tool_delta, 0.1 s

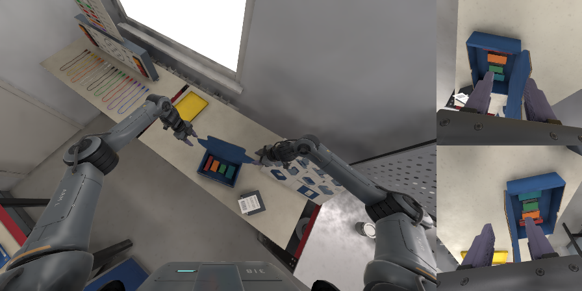R 204 753 220, -35 93 14, -38 0 -93, 48. L -144 750 325, 35 93 -15, 38 0 92, 48. Base. Head 0 69. Camera 1004, 0 93 36, 100 0 0

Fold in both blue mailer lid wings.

R500500500 L495532506500500500500 B500500500
